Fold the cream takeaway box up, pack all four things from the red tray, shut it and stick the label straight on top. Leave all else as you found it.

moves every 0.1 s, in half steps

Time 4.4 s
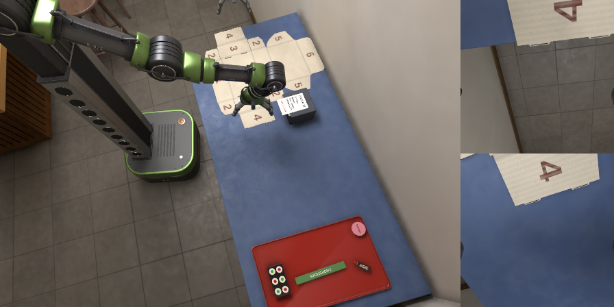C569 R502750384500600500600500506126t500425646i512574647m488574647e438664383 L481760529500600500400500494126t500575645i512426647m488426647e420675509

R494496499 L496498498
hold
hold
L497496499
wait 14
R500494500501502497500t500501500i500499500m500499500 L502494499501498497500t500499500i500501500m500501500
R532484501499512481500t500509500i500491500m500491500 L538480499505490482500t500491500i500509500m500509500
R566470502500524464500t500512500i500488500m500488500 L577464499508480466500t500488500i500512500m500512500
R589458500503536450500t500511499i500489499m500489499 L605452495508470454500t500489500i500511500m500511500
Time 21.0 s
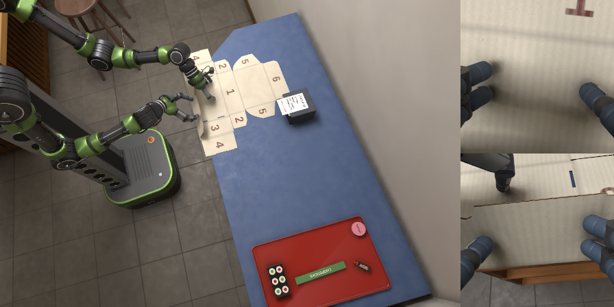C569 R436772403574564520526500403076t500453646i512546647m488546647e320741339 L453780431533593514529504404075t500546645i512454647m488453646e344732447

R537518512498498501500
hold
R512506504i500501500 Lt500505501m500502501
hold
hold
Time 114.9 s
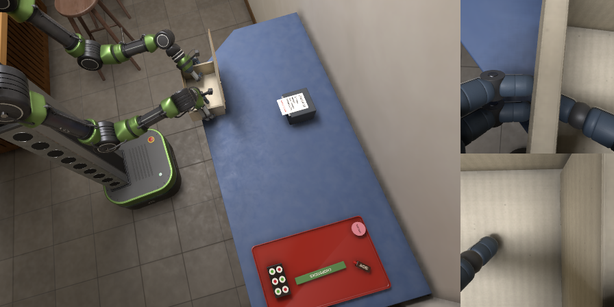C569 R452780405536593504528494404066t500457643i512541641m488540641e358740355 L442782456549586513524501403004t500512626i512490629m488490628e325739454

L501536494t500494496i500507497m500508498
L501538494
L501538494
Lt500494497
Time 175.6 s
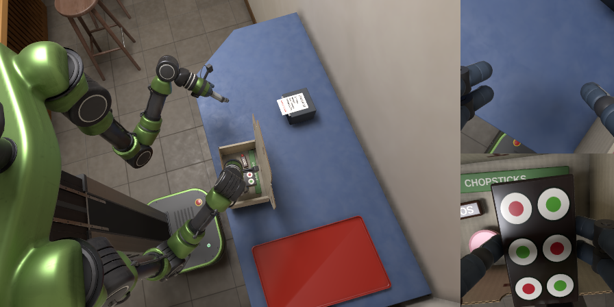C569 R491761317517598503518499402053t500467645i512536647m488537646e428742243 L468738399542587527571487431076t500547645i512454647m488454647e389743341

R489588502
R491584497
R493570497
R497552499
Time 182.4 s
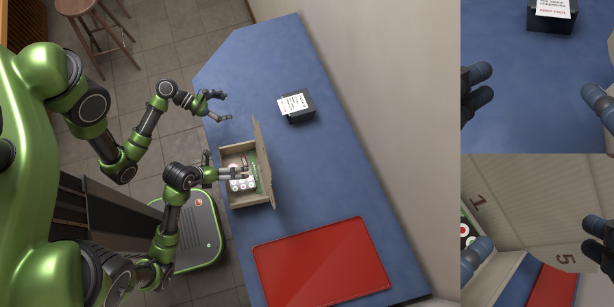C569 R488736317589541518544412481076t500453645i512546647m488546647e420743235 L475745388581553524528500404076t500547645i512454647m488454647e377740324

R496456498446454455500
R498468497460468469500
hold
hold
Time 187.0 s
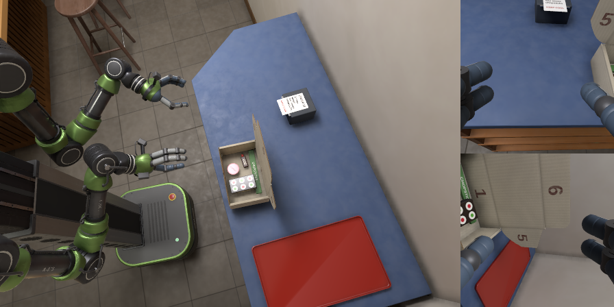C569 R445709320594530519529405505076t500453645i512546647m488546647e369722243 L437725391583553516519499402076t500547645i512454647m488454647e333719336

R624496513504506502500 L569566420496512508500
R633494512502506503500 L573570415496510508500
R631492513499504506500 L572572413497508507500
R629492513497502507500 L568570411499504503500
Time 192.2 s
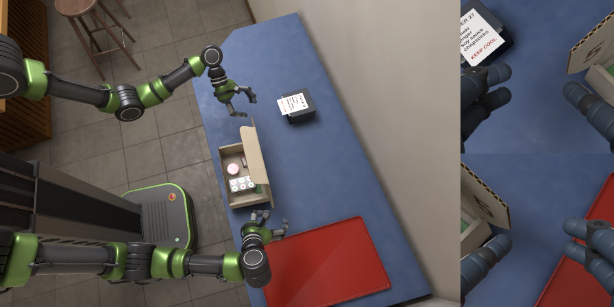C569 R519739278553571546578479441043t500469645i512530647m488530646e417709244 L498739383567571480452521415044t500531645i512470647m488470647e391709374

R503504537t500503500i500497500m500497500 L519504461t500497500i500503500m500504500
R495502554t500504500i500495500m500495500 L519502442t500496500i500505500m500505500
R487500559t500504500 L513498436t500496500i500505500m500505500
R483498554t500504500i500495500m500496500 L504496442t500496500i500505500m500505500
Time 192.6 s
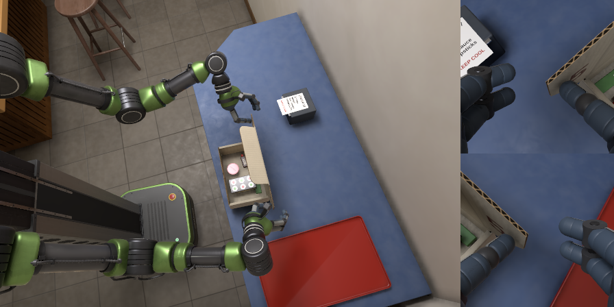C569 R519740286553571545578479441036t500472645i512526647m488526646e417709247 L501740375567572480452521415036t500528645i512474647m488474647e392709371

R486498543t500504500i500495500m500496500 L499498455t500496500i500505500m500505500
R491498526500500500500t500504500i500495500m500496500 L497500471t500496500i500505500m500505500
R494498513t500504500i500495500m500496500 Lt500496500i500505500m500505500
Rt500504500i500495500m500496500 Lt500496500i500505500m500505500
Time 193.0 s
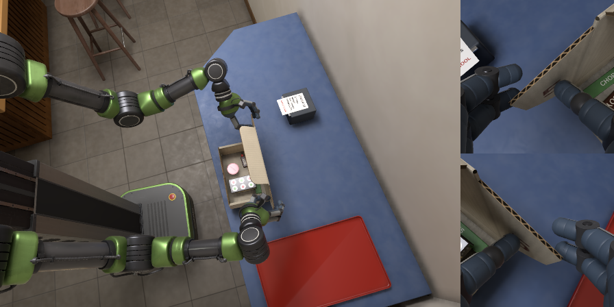C569 R517740292553571545578479441027t500477645i512521646m488522646e416710249 L502740369567571480452521415026t500523645i512480647m488480647e391710368

Rt500504500i500495500m500496500 L497498499t500496500i500505500m500505500
R493498497t500504500i500495500m500496500 L494498499t500496500i500505500m500505500
R489498498t500504500i500495500m500496500 L489498498t500496500i500505500m500505500
R486498497t500504500i500495500m500496500 L486498497t500496500i500505500m500501500
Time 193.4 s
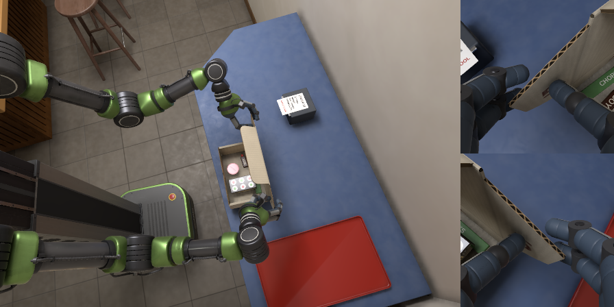C569 R517740292553571545578479441017t500482645i512515647m488518646e415710249 L501740369567571480452521415016t500518645i512485647m488485647e391710368

R482500498t500504500i500495500m500495500 L482498495t500498500i500505500
R480498499t500504500i500495500m500501500 L481498493t500501500i500505500
R478498500t500499500i500495500 L479498490t500502500i500505500
R478498503t500499500i500495500 L481498489i500505500
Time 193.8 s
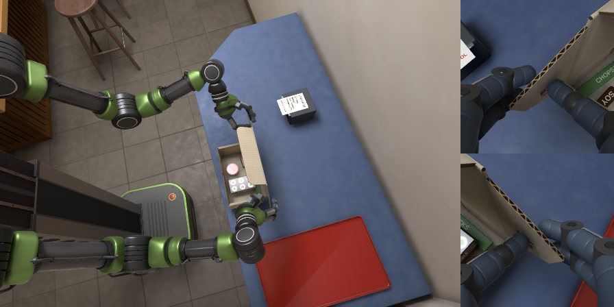C569 R514740291553571545578479441011t500485645i512510647m488517647e413711249 L499740368567571480452521415013t500517645i512490647m488484647e388712367

R476498504i500495500 L481498486i500503500m500502499
R477498506500504500500t500507498i500496498m500493498 L483498485497498499500t500492498i500504498m500507498
R478498507503508501500t500515494i500492495m500487496 L483498485496494501500t500484494i500510495m500513495
R478500510509518506500t500518492i500490494m500485495 L483498482490482499500t500482492i500511494m500515494
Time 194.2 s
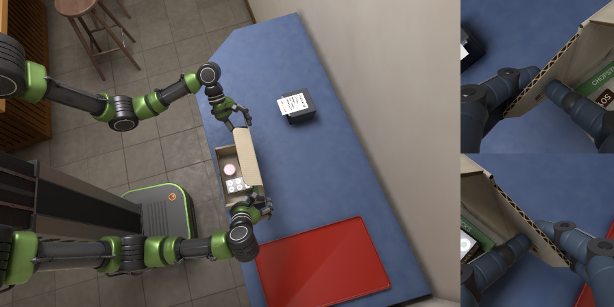C569 R510740292554571544577480439004t500488644i512504645m488516646e409713249 L495740365567571480453520414005t500513644i512497645m488486646e385713366

R476498514517530508500t500516492i500490494m500485494 L483498478483468499500t500489495i500507496
R473500518523542509500i500488494m500486494 L482500473476456499500t500490495i500508495m500513494
R472498523528550506500t500513494i500486493m500485494 L483498468471450496500t500490495i500511494m500514494
R474500529531554503500t500511495i500485492 L486500461470448491500t500490496i500513494m500515494
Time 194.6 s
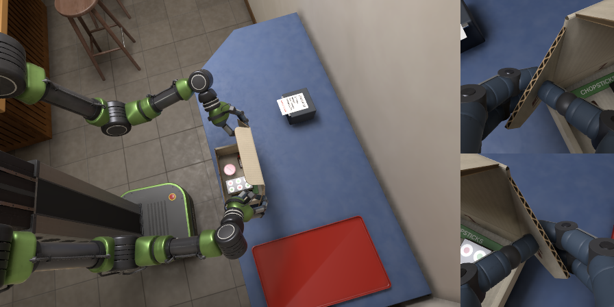C569 R507740295560569540562491422000t500493642i512505645m488512645e400717249 L493740362571569487474509404000t500509641i512496644m488490645e376717362

R475500534532556501500i500484492m500488495 L491500458469444487500i500514493
R478502536528558496500 L496500457476442485500t500490496i500515492m500510496
R482500538523560494500i500482491m500492497 L499500460481440486500t500489495i500516491m500508497
R487500535516554494500 L502500463489446488500i500517491m500506498
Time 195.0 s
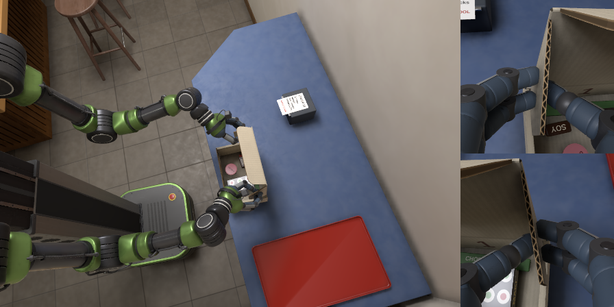C569 R504740300572563527531505405000t500492642i512506646m488509644e386720249 L492740356578563503509494401000t500510642i512495645m488494644e363720357

R489498531508546494500i500481490m500494499 L502498467494454492500
R482504519505528489500 L489504473499472491500
R470514508504510485500 L474514479503490486500
R457526497504498481500i500479488m500496498 L460526483504502481500i500519490
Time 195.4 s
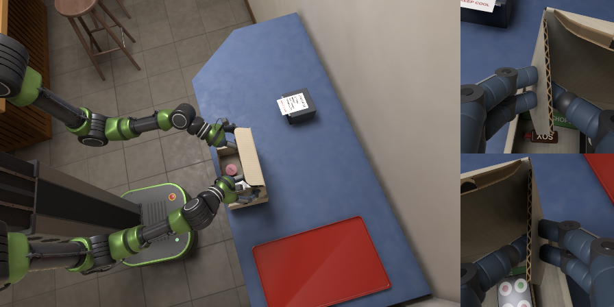C569 R502741303580559514511509401000t500492643i512507646m488507644e378721249 L491741352579559519529491405000t500510643i512494645m488495644e356721354

R450534493504492478500 L452532486504508478500
R448544491503488476500 L452544489506512477500
R453552488503484476500 L454552492506518477500m500504498
R459556486503478479500i500480490m500498499 L459558496507524478500
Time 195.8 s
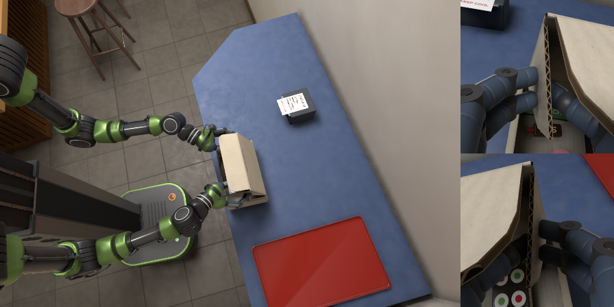C569 R494747301586546520517509402000t500492643i512507645m488507644e367722245 L483747351587546516523490403000t500510643i512494644m488495644e345722354

R468556485502474482500i500481491 L467558501504526481500
R483542492503478486500i500480490 L481542501503520486500
R493524497i500479490
R499510503 L501512497502506499500
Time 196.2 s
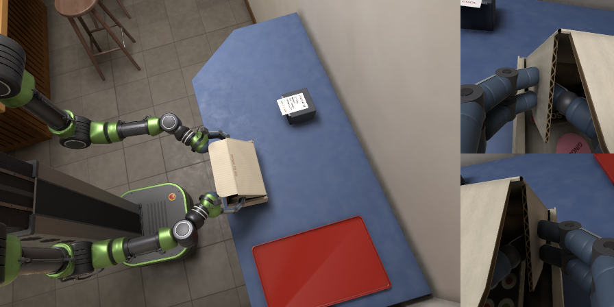C569 R490754299588538530529509405000t500492643i512507644m488507644e363722244 L479753351593537507511490401000t500510643i512495644m488494644e341721353

hold
L499504496
Rt500510495i500483492
Rt500504499i500493498m500499500
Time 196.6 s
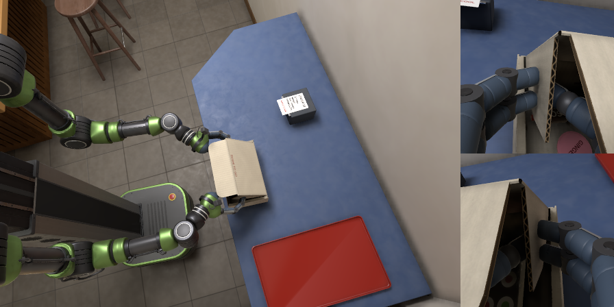C569 R490754299587537531529509405000t500491643i512507644m488508644e363722244 L479754351593537506510491401000t500510643i512495644m488494644e341721353

R498500504t500499500i500501500m500501500
Rt500498500i500502500m500502500
Rt500497500i500502500m500503500
Rt500496500i500502499m500504500
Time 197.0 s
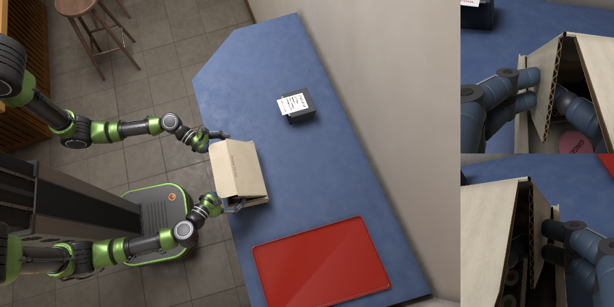C569 R489754299587538531530509405005t500489643i512512645m488510644e363722244 L479754351593537506510491401000t500510643i512496644m488494644e341721353

Rt500487501i500513500m500514501
Rt500479502i500523501m500522502
Rt500473501i500530500m500531501
Rt500476501i500527500m500533500
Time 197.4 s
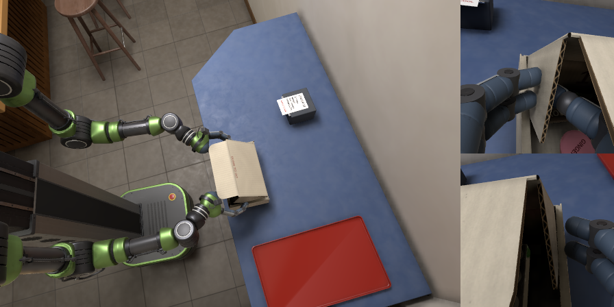C569 R490754299587538531530509405054t500465645i512537646m488536646e364722244 L479754351593537506510491401000t500510643i512496644m488494644e341721353

Rt500484500i500515500m500517500
Ri500505500m500505500
Rm500497500
hold
Rt500499500 Li500517491m500504499
R494498499
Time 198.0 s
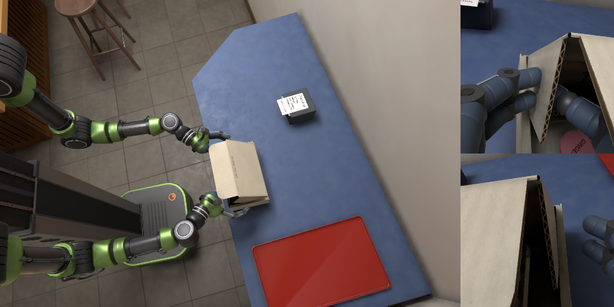C569 R490754299587538531530509405075t500453645i512546646m488546646e364722244 L479754351593537506510491401000t500510643i512496644m488494644e341721353

R488496496
R465484487
R445472475499498503500
R442468450500490514500
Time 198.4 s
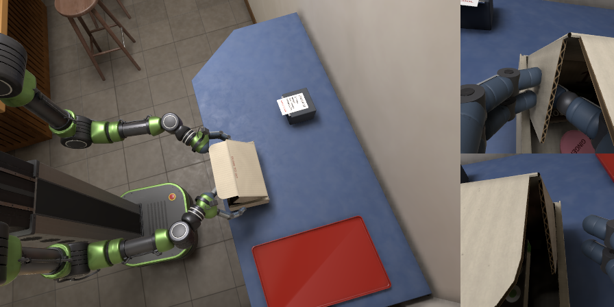C569 R485752298587538532531509405076t500453645i512546646m488546646e358721243 L479754351593537506510491401000t500510643i512496644m488494644e341721353

R458466427502482528500
R486470411503474544500
R512476406502472554500
R544478425507476560500
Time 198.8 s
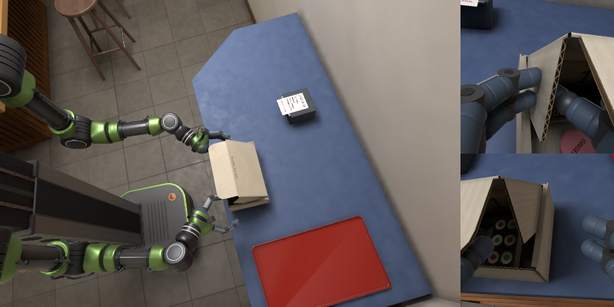C569 R480747284572555543540518410076t500453645i512546646m488546646e361721246 L479754351593537506510491401000t500510643i512497644m488494644e341722353

R572478449509484564500
R598476478513492566500
R609474497513498566500
R601480522513504566500
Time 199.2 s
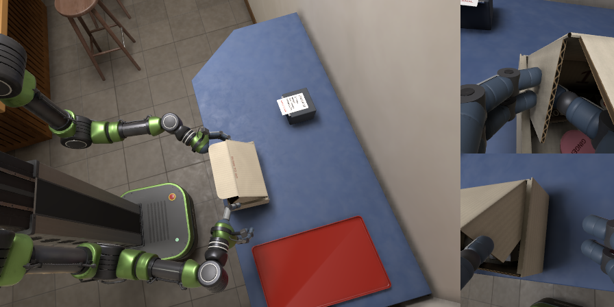C569 R495744279542574552535540415076t500453645i512546646m488546646e392719243 L479754351593537506510491401000t500510643i512497644m488494644e341721353

R583490545511508563500
R549504570506510556500
R522516587502512547500
R501524595501514540500
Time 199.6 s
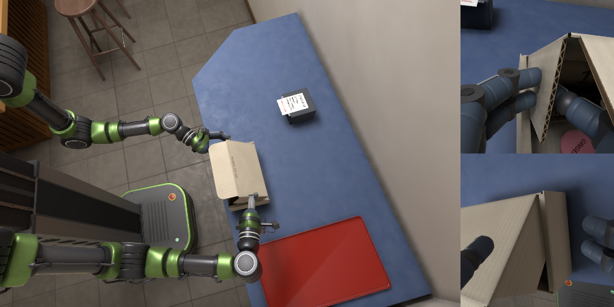C569 R505745289517582555514553416076t500453645i512546646m488546646e412712245 L479754351593537506510491401000t500510643i512497644m488494644e341721353

R494526595499514534500
R495518568501510523500
R496508537501506512500
hold
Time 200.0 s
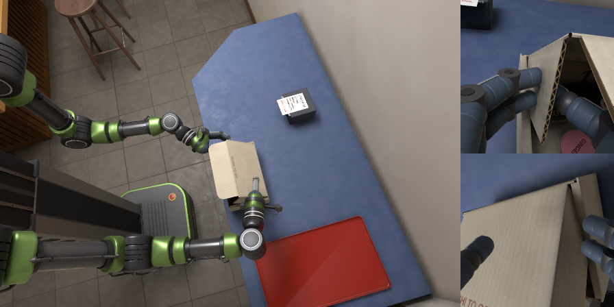C569 R505748302507584554499554416076t500453645i512546646m488546646e415710249 L479754351593537505510491401000t500511643i512497643m488494644e341721353

hold
hold
hold
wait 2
R502500499
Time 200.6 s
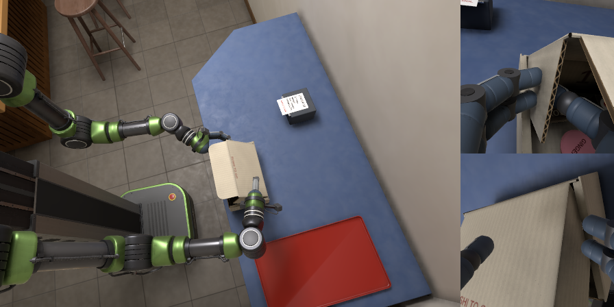C569 R504748302507584554499554416076t500453645i512546646m488546646e414710250 L479754351593537505510491401000t500511643i512497643m488494644e341721353

hold
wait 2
R497498499
hold
R497506502499498498500
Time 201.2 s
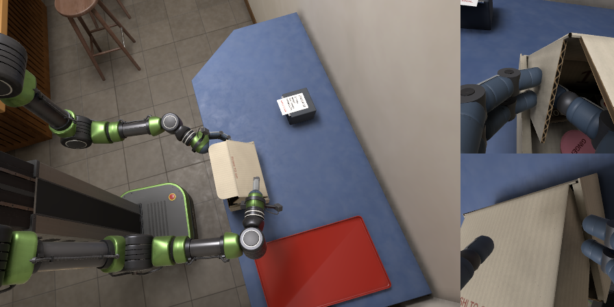C569 R505749302507584554499554416076t500453645i512546646m488546646e415710250 L479754351593537505510491401000t500511643i512497643m488494644e341721353

R493520507498496497500
R491532511497496495500
R490538514496496493500
R491538511 Lt500493497i500510495m500501500
